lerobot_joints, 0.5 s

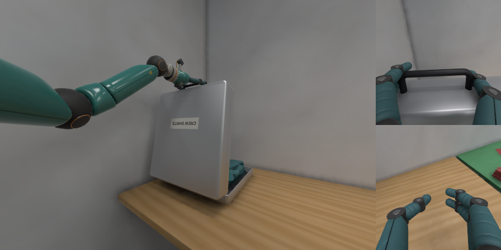R joints 45 7 25 108 -5 -85 94, 617 -368 256, 84 -19 -50, -29 -95 -13, 28, tips 0 -23 145, 12 22 147, -12 22 147. L joints 65 60 -10 74 -132 45 -84, 724 437 509, 100 -3 -9, -3 -100 -8, 117, tips 0 66 146, 12 -60 147, -12 -76 144. Torso joints 487. Base. Head 38 0. Camera 179 55 317, 79 62 0, 62 -79 0
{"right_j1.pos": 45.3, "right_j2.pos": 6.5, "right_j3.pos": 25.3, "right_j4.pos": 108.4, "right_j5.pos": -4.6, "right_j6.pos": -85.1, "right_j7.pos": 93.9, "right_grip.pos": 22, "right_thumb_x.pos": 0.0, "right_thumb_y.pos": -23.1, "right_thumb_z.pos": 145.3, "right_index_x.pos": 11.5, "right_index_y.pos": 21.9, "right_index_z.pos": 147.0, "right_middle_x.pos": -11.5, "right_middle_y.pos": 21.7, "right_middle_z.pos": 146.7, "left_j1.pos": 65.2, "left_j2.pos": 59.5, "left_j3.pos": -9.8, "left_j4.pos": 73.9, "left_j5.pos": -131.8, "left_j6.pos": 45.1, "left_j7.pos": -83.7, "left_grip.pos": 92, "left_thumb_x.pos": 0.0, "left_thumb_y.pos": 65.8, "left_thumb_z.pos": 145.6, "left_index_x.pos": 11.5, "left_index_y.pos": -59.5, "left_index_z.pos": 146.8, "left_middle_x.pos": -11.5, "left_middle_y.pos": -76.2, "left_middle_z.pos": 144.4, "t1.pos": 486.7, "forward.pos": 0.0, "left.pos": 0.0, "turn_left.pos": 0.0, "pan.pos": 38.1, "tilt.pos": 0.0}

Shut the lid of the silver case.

{"right_j1.pos": 45.4, "right_j2.pos": 6.5, "right_j3.pos": 25.2, "right_j4.pos": 108.4, "right_j5.pos": -4.7, "right_j6.pos": -85.2, "right_j7.pos": 93.9, "right_grip.pos": 22, "right_thumb_x.pos": 0.0, "right_thumb_y.pos": -23.6, "right_thumb_z.pos": 145.7, "right_index_x.pos": 11.5, "right_index_y.pos": 22.0, "right_index_z.pos": 147.1, "right_middle_x.pos": -11.5, "right_middle_y.pos": 22.0, "right_middle_z.pos": 146.8, "left_j1.pos": 73.8, "left_j2.pos": 56.2, "left_j3.pos": -14.0, "left_j4.pos": 60.4, "left_j5.pos": -127.6, "left_j6.pos": 45.6, "left_j7.pos": -91.2, "left_grip.pos": 80, "left_thumb_x.pos": 0.0, "left_thumb_y.pos": 29.9, "left_thumb_z.pos": 147.6, "left_index_x.pos": 11.5, "left_index_y.pos": -35.4, "left_index_z.pos": 148.8, "left_middle_x.pos": -11.5, "left_middle_y.pos": -52.5, "left_middle_z.pos": 151.4, "t1.pos": 486.4, "forward.pos": 0.0, "left.pos": -0.1, "turn_left.pos": 0.0, "pan.pos": 38.1, "tilt.pos": 0.0}
